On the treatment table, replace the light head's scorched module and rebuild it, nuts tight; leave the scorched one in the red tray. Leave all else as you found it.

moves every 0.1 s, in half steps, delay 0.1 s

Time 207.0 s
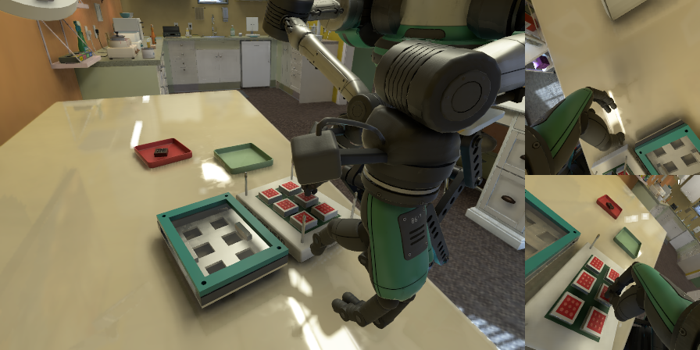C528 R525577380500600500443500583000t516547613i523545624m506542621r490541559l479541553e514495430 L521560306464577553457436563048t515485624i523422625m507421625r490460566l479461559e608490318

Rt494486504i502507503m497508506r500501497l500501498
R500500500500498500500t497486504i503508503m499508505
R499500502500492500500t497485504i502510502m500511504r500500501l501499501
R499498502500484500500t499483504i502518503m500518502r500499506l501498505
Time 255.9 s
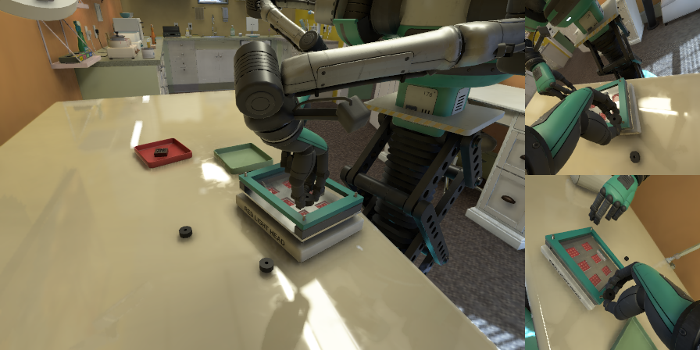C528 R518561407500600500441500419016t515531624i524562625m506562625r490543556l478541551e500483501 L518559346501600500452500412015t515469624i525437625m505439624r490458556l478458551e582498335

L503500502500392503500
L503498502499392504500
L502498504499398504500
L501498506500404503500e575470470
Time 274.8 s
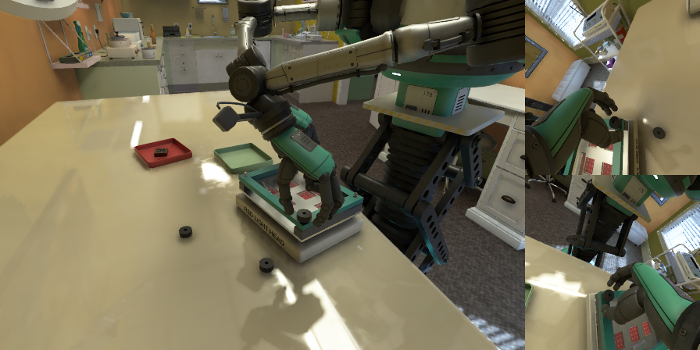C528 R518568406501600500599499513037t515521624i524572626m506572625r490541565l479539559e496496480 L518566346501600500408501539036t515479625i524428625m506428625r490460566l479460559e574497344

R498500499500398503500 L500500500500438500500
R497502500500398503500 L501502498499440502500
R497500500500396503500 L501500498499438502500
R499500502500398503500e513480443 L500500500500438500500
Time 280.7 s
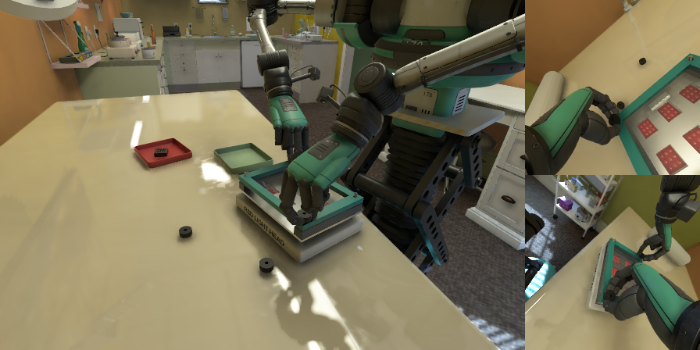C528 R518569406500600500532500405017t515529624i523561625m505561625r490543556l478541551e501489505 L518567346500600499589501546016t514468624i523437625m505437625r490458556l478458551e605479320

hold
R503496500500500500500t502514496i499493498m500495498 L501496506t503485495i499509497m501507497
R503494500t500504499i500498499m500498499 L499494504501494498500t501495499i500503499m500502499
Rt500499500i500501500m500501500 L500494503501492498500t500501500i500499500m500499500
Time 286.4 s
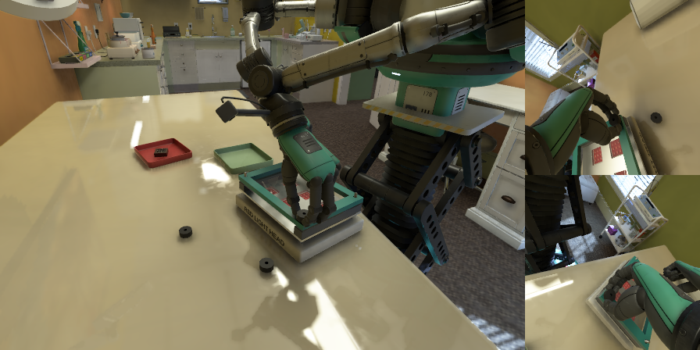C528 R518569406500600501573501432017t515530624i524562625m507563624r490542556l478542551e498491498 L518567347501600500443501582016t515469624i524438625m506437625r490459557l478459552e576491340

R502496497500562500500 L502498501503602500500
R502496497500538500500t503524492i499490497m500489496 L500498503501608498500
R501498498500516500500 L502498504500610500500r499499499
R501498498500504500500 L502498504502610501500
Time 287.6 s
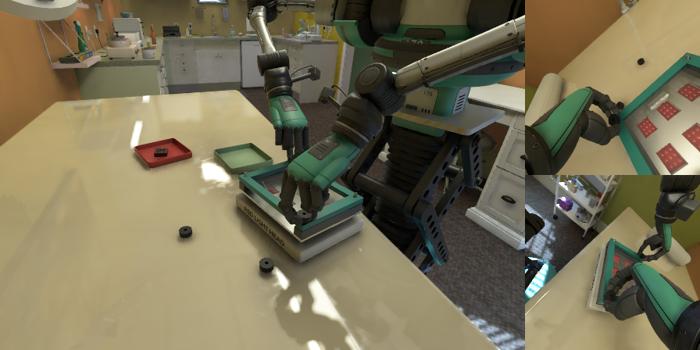C528 R519569406500600500532500405017t514530624i523561625m506562625r490543556l478542551e501486504 L518567346500600499590501545016t514468623i524438625m506436625r490458556l478458551e606480320

Rt503519494
R500496500t502510498i500497500m500496499 L499496504503496500500t502489497i499505498m500507497
Rt500501500i500499500m499500500 L500496503t499500500i499500500m499500500r500501500
R501494498t500499500i500501500m500501500 L500494503500492500500t499501500i500499500m499499500
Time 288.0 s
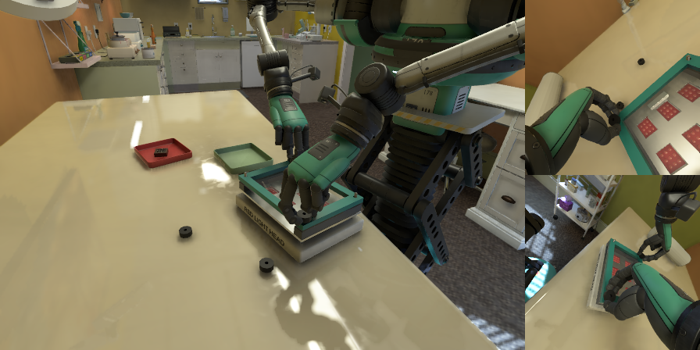C528 R519569406500600500532500405018t514529624i523561625m506562625r490543556l478542551e501486504 L518567346500600499589500545017t514468624i524438625m506435625r490457556l478458551e606480320

Rt500499500i500502500m500502500 L499494502500490500500t500501500i500499500m500499500
R500496500t500499500i500503500m500502500 L498494499500482500500t500502500i500498500m500499500
R499496502t500499499i500503500m500503500 L499496494501468498500t500503500i500497500m500498500
Rt501493499i500509500m500508500r500498504l500499503 L499498494501444498500t501508500i500492500m500493499r500500503l500501503
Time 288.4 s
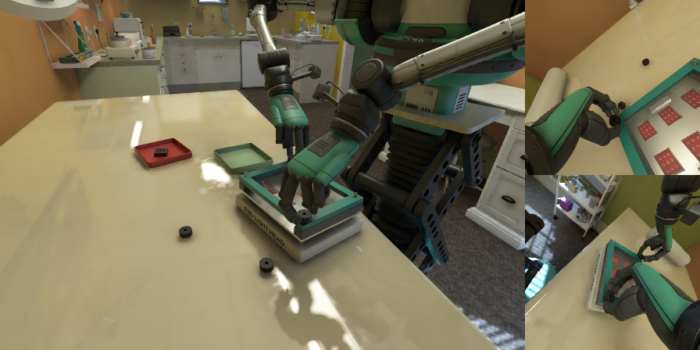C528 R519568406500600500533500405023t514526625i523563625m506564625r490543556l478542551e501486504 L518566346500600499584501554021t514470624i524435625m506433625r490458556l478458551e605480321

L498500499500416500500m500494500r500501504
R500500500500492500500t501496500r500498507l501498506 L498500499498398499500m500497500r500502508l501502506e421514543
R500500500500474500500i500503500m500502500r500500504l500499503 L498500499498390499500t501503500i500498500l500501503
R499500502500450500500r500500504l500500503e494524488 L497498498498390499500l500500503
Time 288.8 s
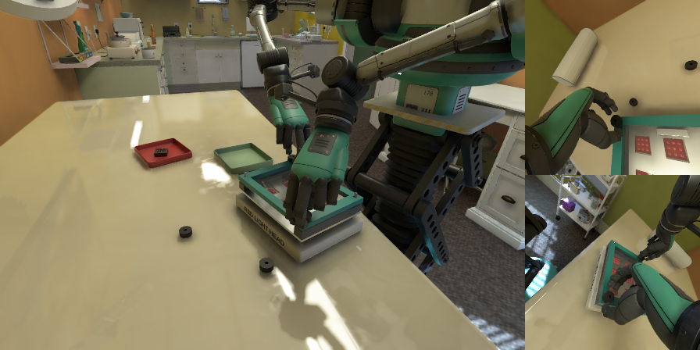C528 R519568406500600500537500407036t515521624i523572625m506572625r490541561l478540555e501486504 L518566346500600500536500593035t514478624i524428625m506427625r490460562l478460556e594482326

R498498499500424500500r500500502l500500502 L498498499498392499500t500501501r500500502l500500502
R501500498500408500500r500500502 L500500500498392499500r500500502
R501498498499398502500r500500502 L500500497498392499500
R500500500500396500500l501500501 L500500497498396499500l501500501
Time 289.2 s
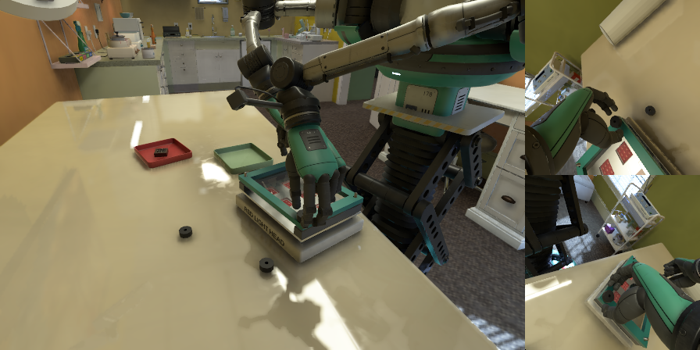C528 R519568406500600500582500442037t515521624i523573625m506572625r490541564l478540558e498491497 L518566346500600500457500590036t515479625i524428625m506428625r490460566l478460558e581489336

R500500500500396500500r500499501 L500500500498402499500
R500500500500394500500r500499501 L502502501500412500500e473518535
R500500500500394503500l500499501 L503500500500424500500l500501501
R498500499500396503500 L500498497499434502500
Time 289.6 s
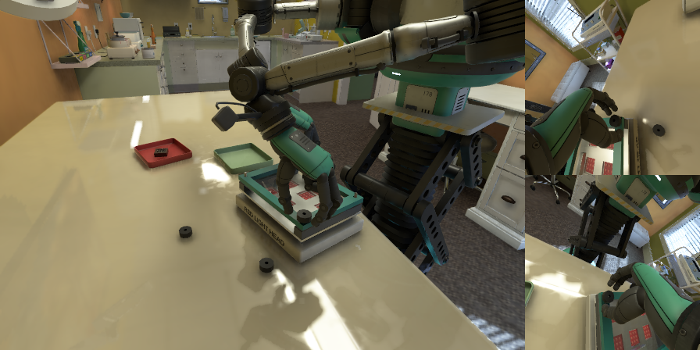C528 R519568406501600499599499517037t515521624i523573625m506572625r490540566l479540559e496494479 L518566346500600500409500542036t515479625i524428625m506428625r490460566l479460559e573496344

R498500499500396503500e511484415 L501500498500438500500
R497502500500394503500 L501500498500438500500
R497500500500394503500 L500500500499438502500
R499500502500396503500 L502500501500438500500
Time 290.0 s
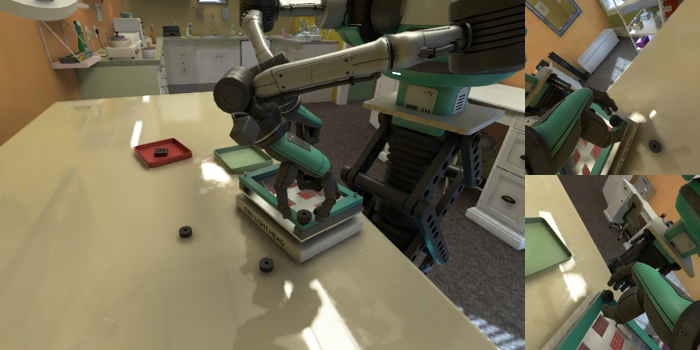C528 R519568406501600499558500581037t515521624i523573625m506572625r490540566l479539559e498492461 L518566346500600500400500495036t515479625i524428625m506428625r490460566l478461560e572499348

R499500502500396503500e514478456 L500498500500438500500
R499502502500394503500 L500500500499438502500
R497500500500394503500 L500500500499438502500
R500498500500396503500 L503498500500438500500
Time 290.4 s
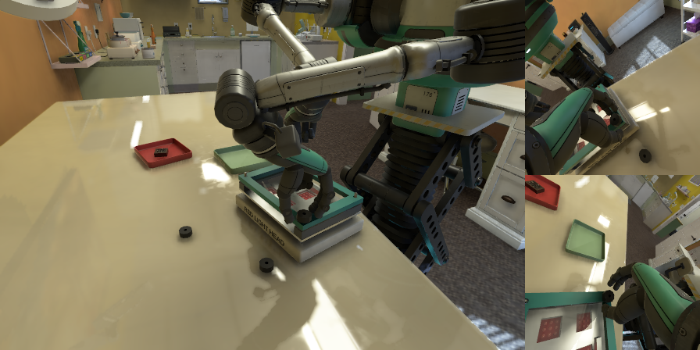C528 R519568406501600500484500599037t515521624i523573625m506572625r490540566l479539559e500488452 L518566346500600500413500451036t515479625i524428625m506428625r490460566l478461560e573502346

R502500501500396500500e504466498 L502498501500438500500
R499500502500396500500 L502500501500438500500e539500459
R499500502500398500500 L502500501500438500500
R502498501500398500500e491474540 L500496500499436502500
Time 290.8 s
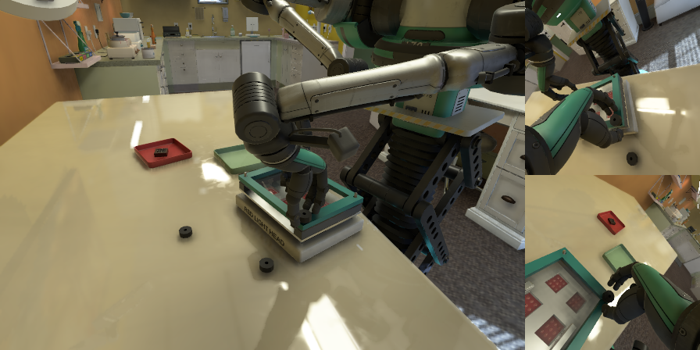C528 R518568406500600500419500559037t515521624i523573625m506572625r490540566l479539559e501481452 L518566346501600500445500417036t515479625i524428625m506428625r490460566l478461560e579504339

R503504502500396500500 L502502501500436503500e556510451
R502502501500396500500 L502498501500432503500
R502506501500398500500e493466569 L502506501500422500500
R501500498498410499500e495476577 L498498499499410502500
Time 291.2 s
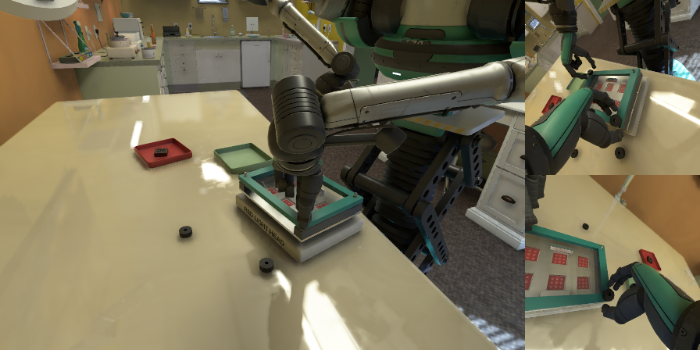C528 R519569406500600501401500486037t515521624i523573625m506572625r490540566l479539559e499475463 L518567346500600500492500400036t515479625i524428625m506428625r490460566l478461560e590505329

R502502501498434499500e493504573 L502502501500402503500
R502502501500460500500e490522559 L502502504502408501500
R500500500500482500500 L502498504502430501500
L502504501502458501500
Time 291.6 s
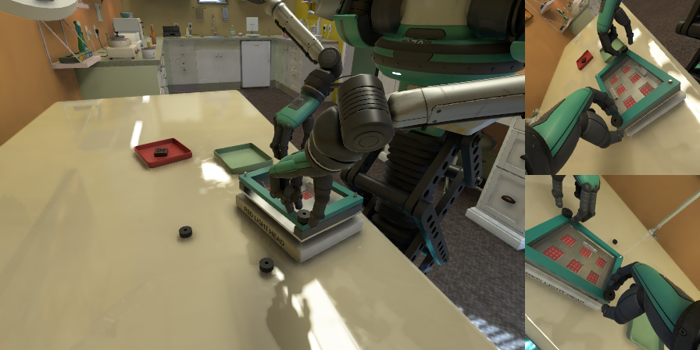C528 R519569406500600501416500445037t515521624i523573625m506572625r490540566l479539559e498474477 L518567346500600500556500417036t515479625i524428625m506428625r490460566l478461560e608503320

L498500499500482503500
L500502500
L502500501500500500500
hold
R500500500500502500500t500504500i500495500m500495500 Lt500494500i500504500m500505500
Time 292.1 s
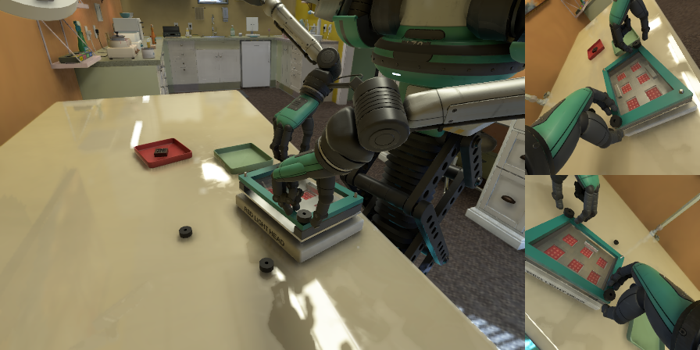C528 R519569406500600500417500445037t515521624i523573625m506572625r490540566l479539559e498475478 L518567346499600500566501425036t515479625i524428625m506428625r490460566l478461560e612502318

R500500500500504500500t500510500i500490500m500489500 L500500500500502500500i500510500m500510500
R498500499500506500500t500503500i500499500m500499500 L500500500500506500500t500494500i500510500m500505500
R498498499500506500500t501511498i500496499m500496498r500500498l500500499 L500500500500508500500t500494500i500505500m500505500
R498498499500514500500t500501500i500496500m500497500r500501500l501500500 L500500500500516500500t500495500i500503500m500503500
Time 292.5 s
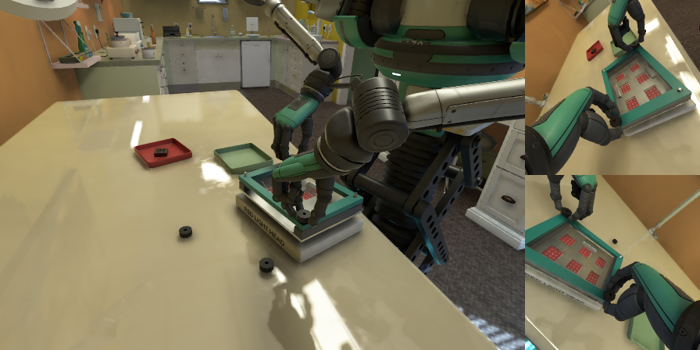C528 R518569406500600500415500448025t515527624i523567625m506567625r490540566l479539559e498475478 L518567346499600500564501423022t515473625i524437625m506435625r490460566l478461560e612503318

R498500499499530502500t500498500i500496500m500496500r500500501 L500500500498530499500t501494498i499502499m500503499
R497500498499554502500i500497501m500497501r500500501l500500501 L498500499498550499500t501485495i499507498m500506497r500500498l501499498
R497500498500580500500t501508498i500498499m500499499r500500499l500500499 L498500499500576500500t502477491i498510496m500510495r500500497
R497500498500600500500t502519495i499493497m500494497r500500497l500500498 L498500499500592500500t501477491i498511496l501499497
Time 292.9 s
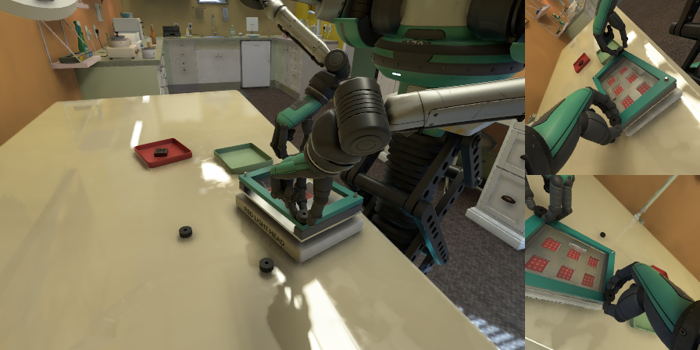C528 R518569405500600500403500476022t515526624i523563626m506563625r490540566l479539560e497477472 L518567346500600500539500408017t516470624i524438625m506437625r490460565l479461559e607504320

R498500499500610500500t503527491i498489496m500490495l501500497 L498500499501590498500t501477491i498512496m500512495r500500497
R498500499500612500500i499491497r500500497e513532436 L498498499501580498500t500478492r500500497l500500498
R497500500502612501500t505524492i499491497r500500497l501501497e518504439 L498498499498572499500r500500497l500500498
R496498499502612501500r500500497e517494451 L498498499498566499500r500500497l500500498
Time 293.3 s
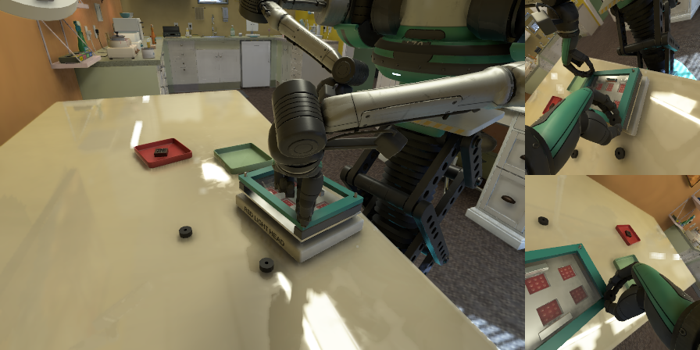C528 R519569405500600500415501553017t513530623i524561624m507562624r490540563l479539557e499486458 L518567346499600501477501403016t517469624i524439625m506437625r490460562l479460556e591505329

R496498499500612500500r500500497l500500498e510500475 L497498498498562499500
R496498499500612500500m499490496r500500497l500500498e506502485 L497498498498562499500r500499497l500499498
R496498499500612500500 L498498499498562499500
R498498499498612499500t507523492r500501497l500501498 L500500497498562499500
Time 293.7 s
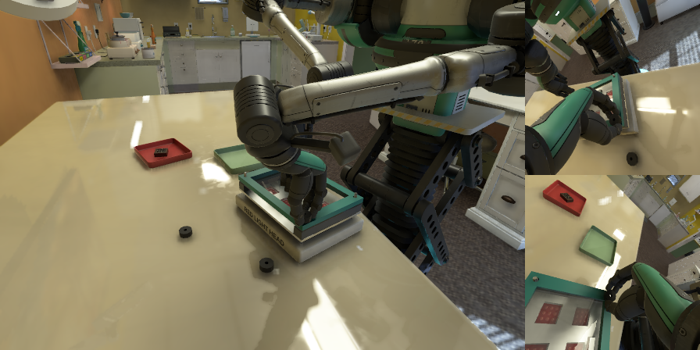C528 R519569405500600500481500598016t512531623i524561624m506562624r490540559l479540554e501485450 L518568346500600501436501423016t517469624i524438625m506437625r490460559l478459553e579504339

R498498499498614499500e486516537 L498498496497562500500t499478492r500499498l500499498
R498498499498614499500 L500498497497562500500
R498498499499612502500t507522492i497489496m499489495r499501499l500501499 L500498497500562500500t498479493r500499499
R498498499500612500500 L500498497500562500500
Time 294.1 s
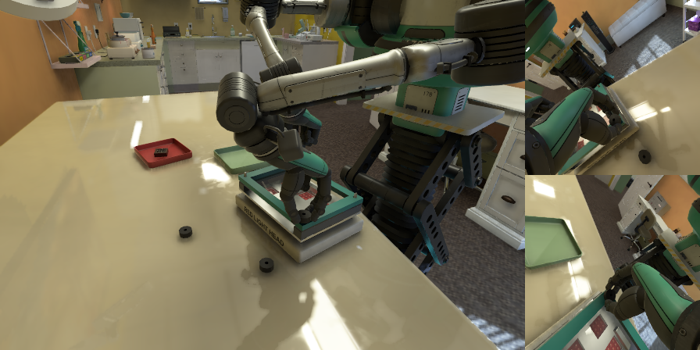C528 R519569405500600500560500580016t513531623i524562625m506563625r491541557l479540552e499489456 L518567346500600501408500460015t517468624i524438625m506437625r490459556l478458551e573503346

R498498499498612499500 L500498497500562500500t498480493m499511495r499498499
R498498499497614500500t508522492r500502499l500501499 L498498499498562499500t498481493i498511496
R498498499497612500500 L500498500498562499500t497482494i498510497m500510496
R498498499497598500500 L500498500500564500500t497483494
